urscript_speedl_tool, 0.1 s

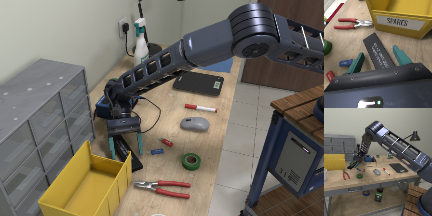R -103 718 704, 19 63 -76, -97 1 -24, 82. Camera 737, 1 60 80, 100 -2 0

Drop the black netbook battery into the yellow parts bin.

speedl(in_tool([0.000, 0.000, 0.000, 0.00, 0.00, 0.00]), a=5)
rq_move(152)
